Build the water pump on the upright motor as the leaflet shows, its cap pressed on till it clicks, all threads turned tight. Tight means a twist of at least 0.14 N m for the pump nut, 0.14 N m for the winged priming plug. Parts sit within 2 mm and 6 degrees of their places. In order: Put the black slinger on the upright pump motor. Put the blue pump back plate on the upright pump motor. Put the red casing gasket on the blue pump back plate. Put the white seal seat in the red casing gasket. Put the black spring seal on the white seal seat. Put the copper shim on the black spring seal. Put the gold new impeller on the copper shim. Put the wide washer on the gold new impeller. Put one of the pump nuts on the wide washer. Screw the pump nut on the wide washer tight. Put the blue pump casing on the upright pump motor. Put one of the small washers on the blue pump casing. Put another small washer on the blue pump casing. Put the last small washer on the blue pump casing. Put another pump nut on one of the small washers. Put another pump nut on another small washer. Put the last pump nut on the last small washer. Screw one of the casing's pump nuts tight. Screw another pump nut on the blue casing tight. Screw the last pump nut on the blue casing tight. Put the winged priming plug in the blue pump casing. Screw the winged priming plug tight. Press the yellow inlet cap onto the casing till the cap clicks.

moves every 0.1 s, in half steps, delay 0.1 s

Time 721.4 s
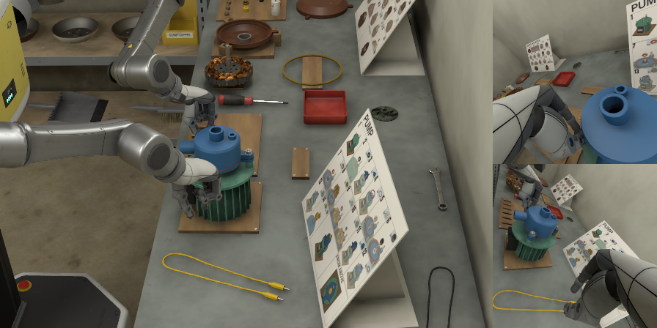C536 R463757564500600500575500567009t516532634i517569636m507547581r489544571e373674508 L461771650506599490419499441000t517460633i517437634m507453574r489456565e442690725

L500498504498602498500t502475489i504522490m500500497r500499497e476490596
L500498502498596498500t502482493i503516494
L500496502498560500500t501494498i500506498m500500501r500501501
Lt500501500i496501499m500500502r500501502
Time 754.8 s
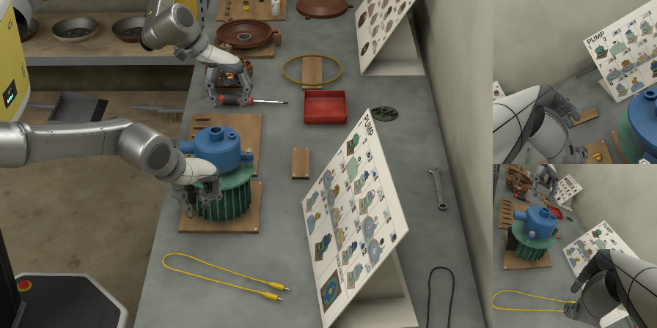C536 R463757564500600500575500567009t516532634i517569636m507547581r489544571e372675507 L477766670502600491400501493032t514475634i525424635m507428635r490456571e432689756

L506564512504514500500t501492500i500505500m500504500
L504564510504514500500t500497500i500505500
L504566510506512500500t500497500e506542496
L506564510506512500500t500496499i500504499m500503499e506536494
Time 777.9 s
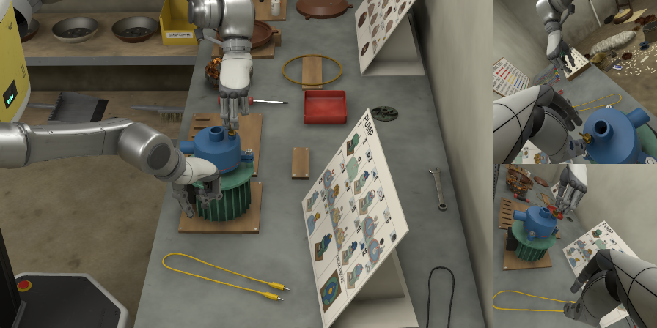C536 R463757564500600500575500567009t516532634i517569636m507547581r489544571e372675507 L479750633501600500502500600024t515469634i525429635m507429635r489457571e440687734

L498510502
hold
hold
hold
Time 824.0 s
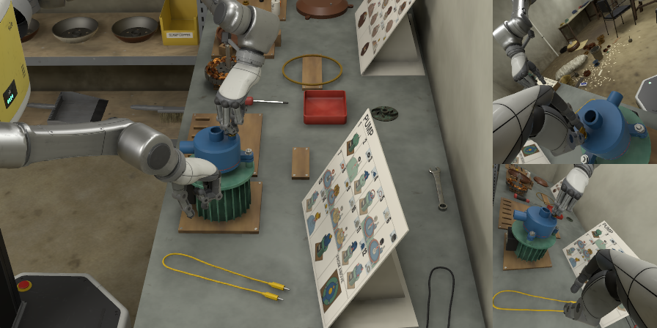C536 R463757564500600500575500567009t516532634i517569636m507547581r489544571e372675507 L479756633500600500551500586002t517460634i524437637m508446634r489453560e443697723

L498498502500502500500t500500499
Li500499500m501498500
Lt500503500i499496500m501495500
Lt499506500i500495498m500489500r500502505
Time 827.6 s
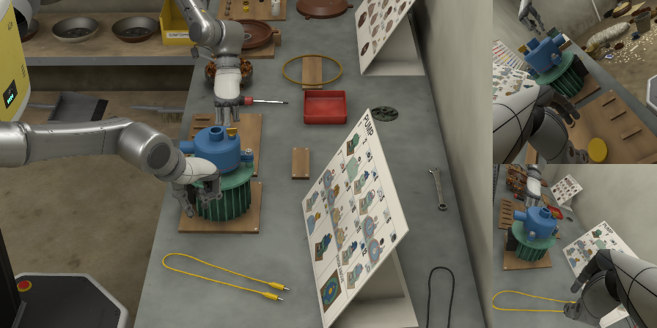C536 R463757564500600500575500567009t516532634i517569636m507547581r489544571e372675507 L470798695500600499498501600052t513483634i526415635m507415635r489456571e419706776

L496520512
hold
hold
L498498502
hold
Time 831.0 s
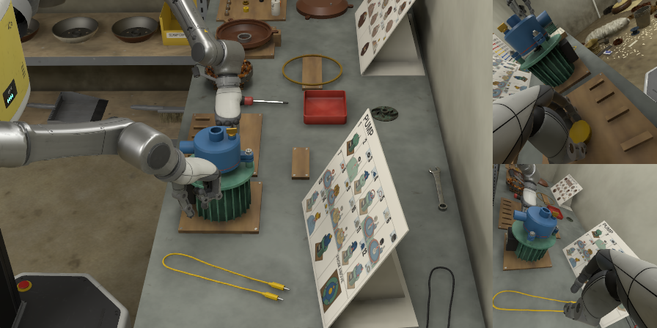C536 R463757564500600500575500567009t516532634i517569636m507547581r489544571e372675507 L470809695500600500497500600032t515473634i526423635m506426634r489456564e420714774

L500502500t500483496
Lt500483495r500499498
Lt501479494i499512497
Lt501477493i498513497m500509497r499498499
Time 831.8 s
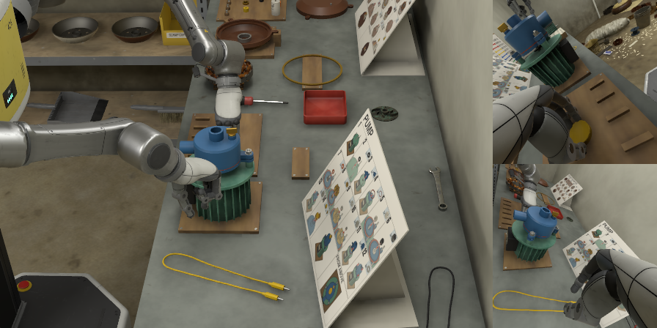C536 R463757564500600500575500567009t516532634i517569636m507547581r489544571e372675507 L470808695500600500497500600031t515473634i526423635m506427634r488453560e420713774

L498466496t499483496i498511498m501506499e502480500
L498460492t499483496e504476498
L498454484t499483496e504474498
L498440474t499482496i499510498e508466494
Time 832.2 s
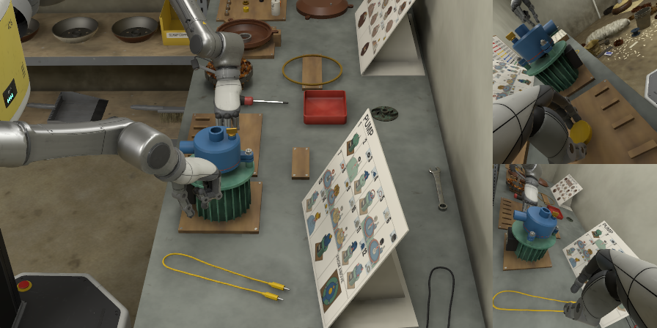C536 R463757564500600500575500567009t516532634i517569636m507547581r489544571e372675507 L470801693500600500497500600032t515474634i526424635m507426635r488453560e420708775

L497420462t499482496e512460488
L497402454t499481494i499511497e512454486
L497398450t499481494m500507497e512452484
L497396450t499483495i498510497e514446478
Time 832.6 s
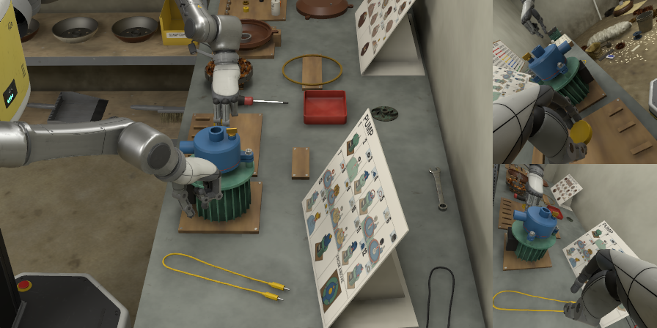C536 R463757564500600500575500567009t516532634i517569636m507547581r489544571e372675507 L470782684501600501497499600032t515473634i526423635m507426635r488453560e421697773

L497398452t499483496m500506498
L497398452t499483496i498510498
L497396450t499482495
L497404440t499482495e519456462
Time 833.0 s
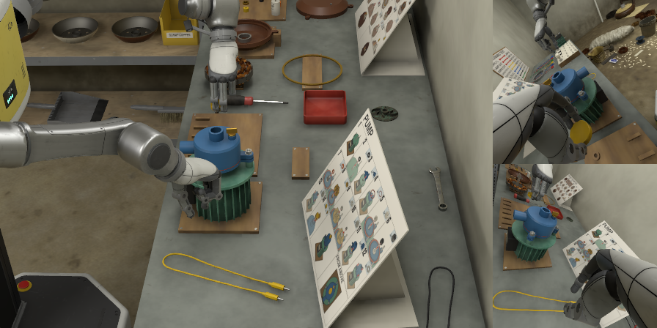C536 R463757564500600500575500567009t516532634i517569636m507547581r489544571e372675507 L470758672500600501497499600032t515474634i526423635m507426635r488453560e423687768

L497420426t499482496e527458448
L499444408t499483496e537472433
L498472396t499483496e543486421
L498492392t499481495i498511498m500507498e545498413
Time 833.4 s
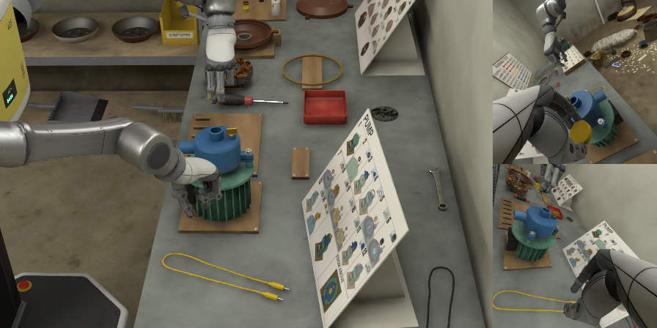C536 R463757564500600500575500567009t516532634i517569636m507547581r489544571e372675507 L470748655500600501497499600032t515473634i526423635m507426635r488453560e430680755

L498502392t499478494i498513497m500508497e541504413
L497502408t500476493i498514497m499510497e533504421
L497502434t500474492i498515496m499510496e523504440
L497502464t500475492
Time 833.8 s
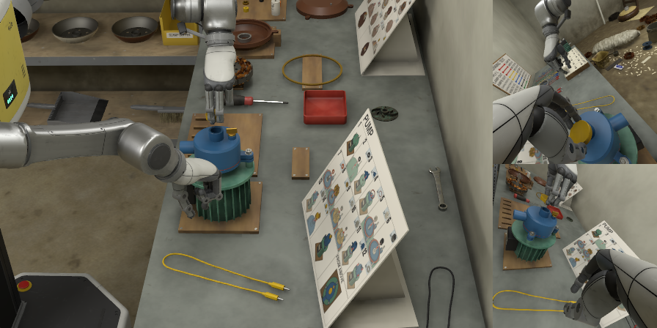C536 R463757564500600500575500567009t516532634i517569636m507547581r489544571e372675507 L470749635500600501497499600032t515473634i525423635m506427635r488453560e437679739

L498500488t499478493i499513496m500508497
Lt498483496i499511498m501505499
Lt498483496
Lt498483496
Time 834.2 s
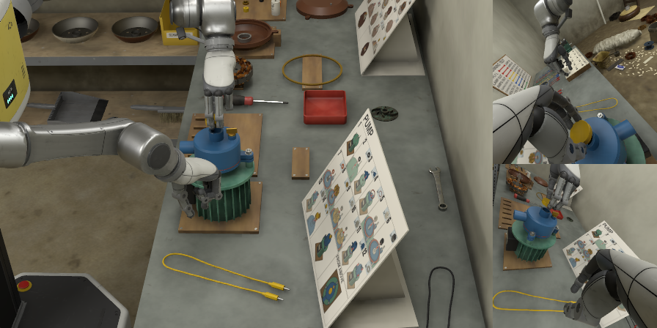C536 R463757564500600500575500567009t516532634i517569636m507547581r489544571e372675507 L470749634500600501497499600032t515474634i526424636m507426635r488453560e438680738

Lt498483496m500506498
L498500502498500498500t499480495i498512497m499507498
L498510504496500496500t499478494m499508497
L498520506496500496500t499475493i498515496m499511497
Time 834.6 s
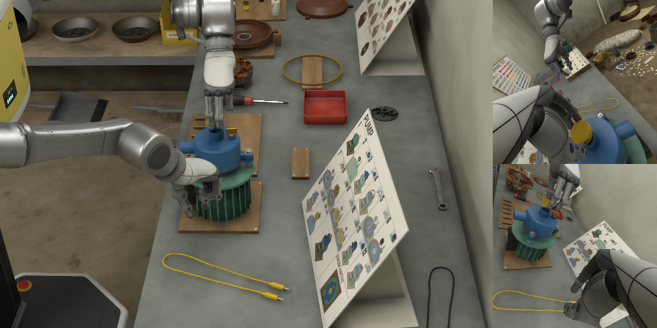C536 R463757564500600500575500566009t516532634i517569636m507547581r489544571e372675507 L470750633501600499497501600032t515473634i526424636m507427635r488453560e437680738

L498524506496500496500t499475493i498516496
L500520504t499475493m500510497
L498518502t499475493
L496516502t499475493
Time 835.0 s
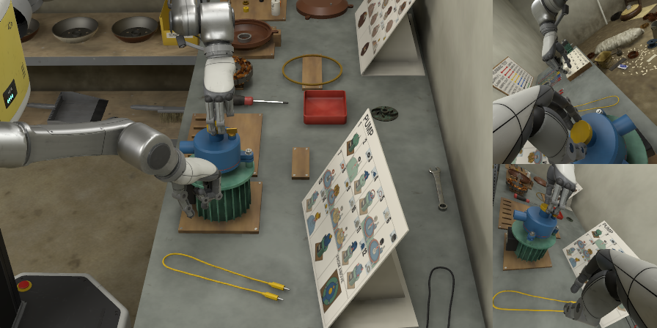C536 R463757564500600500575500567009t516532634i517569636m507547581r489544571e372675507 L471755634503600498497502600031t515473634i526424636m507428635r488453560e438683739

L496514502t499475493
L498510502t499475493
L498512502t499473492i498516496m500510496
L498514502t500470490i498518495m500512495
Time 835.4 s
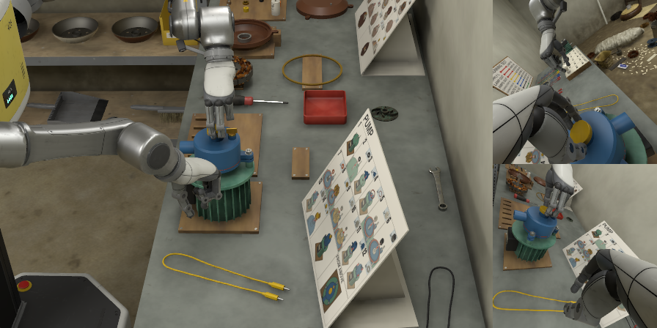C536 R463757564500600500575500567009t516532634i517569636m507547581r489544571e372675507 L470756634503600498497503600031t515474634i526424635m507428635r488453560e438684739

Lt500466488i497519494m500513495
Lt501465487i497520494m500514495
Lt501465487
Lt501465487m499513495
Lt501465487
Lt501465487
Lt500468489i497518495m500512496
L498502502t499477494i497514497m500508498
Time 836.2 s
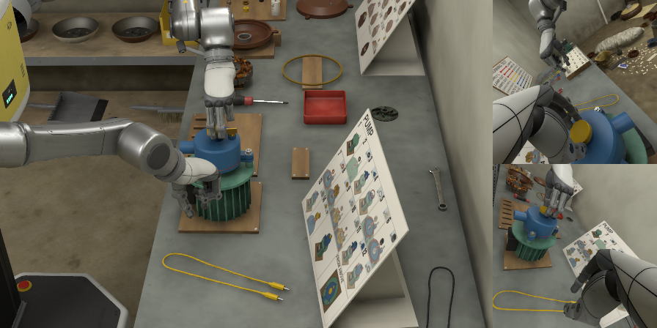C536 R463757564500600500575500567009t516532634i517569636m507547581r489544571e372675507 L471757634503600498497503600030t515473634i526425635m507428634r488453560e438685739

L498496502t498482496i498511498m500505499e500496496
L498496504t497486497i498509498m500504499
L496496504t497488497i499508498m501503499
L496494502t497490498i499507498m500502499
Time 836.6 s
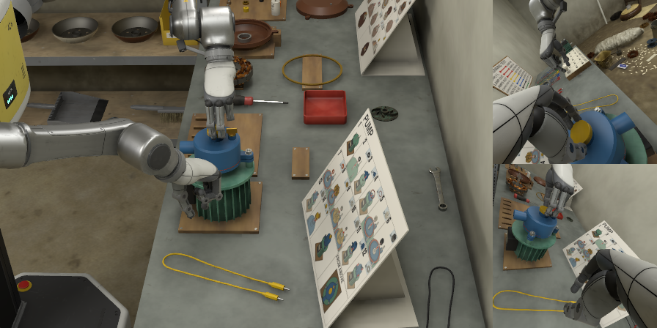C536 R463757564500600500575500566009t516532634i517569636m507547581r489544571e372675507 L470756634503600498497502600032t515474634i526424636m507427635r488453560e438683739

L498490502t497493499i499506499
L498488502t498495499i499505499m500502499r501501502
L498486502t498494499r501502503
Lt498494499
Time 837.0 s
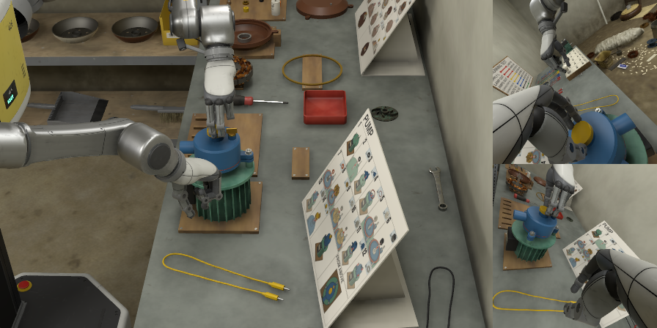C536 R463757564500600500575500567009t516532634i517569636m507547581r489544571e372675507 L471755634503600498497502600031t515473634i526425635m507428635r489454562e438683739

L496496504t499495499r500501502
Lt500497499i500501500
Lr500500502
L496498502t500499500
L496484504t499503501i500497501m500497501r500501502
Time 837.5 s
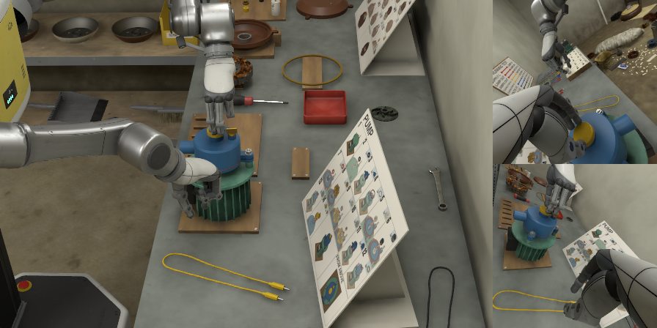C536 R463757564500600500575500567009t516532634i517569636m507547581r489544571e372675507 L471754634503600498497502600025t515469633i525428635m507428635r489455565e438682739

L496470508i500498501m500498501r500501504
L490464520500494500500t499508500i500494500m500494500r500501506
L485466536500488500500t498510500i500492500m500491500
L479470558500478500500t498512500i500489500m500489500e471462548
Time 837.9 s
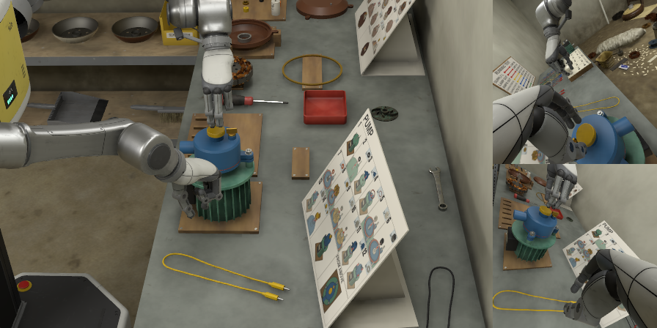C536 R463757564500600500575500567009t516532634i517569636m507547581r489544571e372675507 L469748638503600498493502600038t514476634i525422635m507422635r489456570e435678744

L471474578500468502500t498512500i500489500m500489500
L464474595500462502500t498511500i500489500m500489500
L462474603500460502500t499508500i500492500
L460472607500460504500
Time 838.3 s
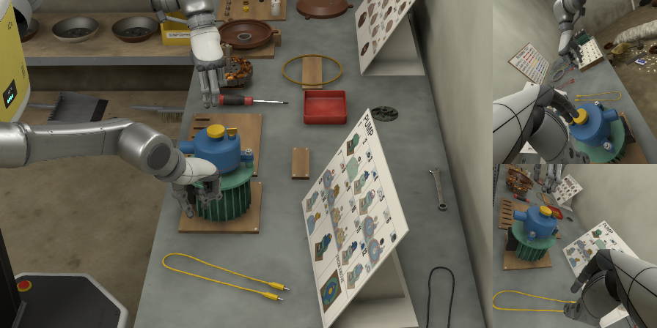C536 R463757564500600500575500567009t516532634i517569636m507547581r489544571e372675507 L462741659503600498464502593067t512491634i525407636m507407635r489456571e423671761

L460472609502460504500
L462472607502460504500e419486579
L464474599500460504500e417486571
L471480576500470502500
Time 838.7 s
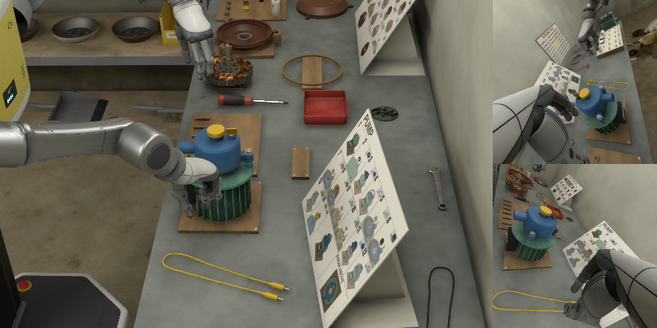C536 R463757564500600500575500567009t516532634i517569636m507547581r489544571e372675507 L455736678501600499441502581069t512492634i525407636m507407635r489456571e406668780

L481488552502480502500
L490494526
hold
hold
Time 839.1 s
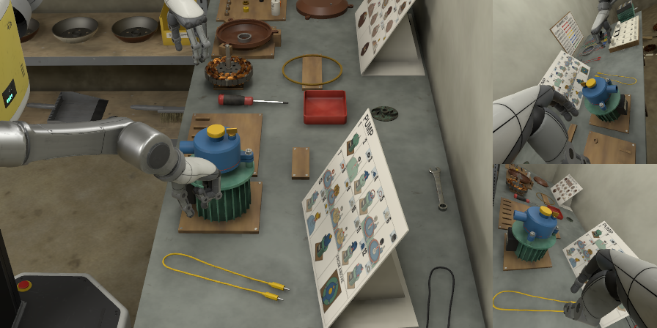C536 R463757564500600500575500566009t516532634i517569636m507547581r489544571e372675508 L452735685500600499434501575069t512492634i525407636m507407635r489456571e399668784

hold
hold
hold
hold
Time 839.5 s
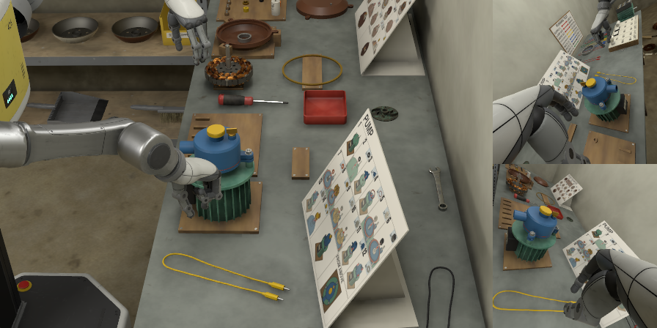C536 R463757564500600500575500567009t516532634i517569636m507547581r489544571e372675507 L452735685500600500434501575069t512492634i525407636m507407635r489456571e399668784

hold
hold
L498498502
hold
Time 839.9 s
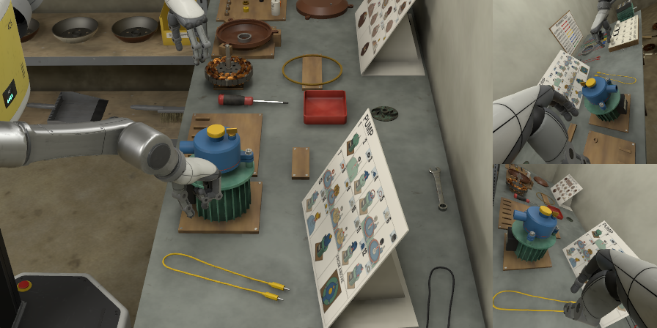C536 R463757564500600500575500567009t516532634i517569636m507547581r489544571e372675507 L452735685500600500434500575069t512492634i525407636m507407635r489456571e399668784

hold
hold
hold
hold
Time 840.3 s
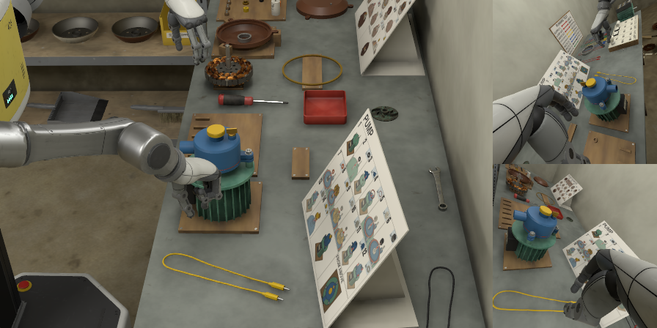C536 R463757564500600500575500567009t516532634i517569636m507547581r489544571e372675507 L452735685500600500434501575069t512492634i525407636m507407635r489456571e399668784

done
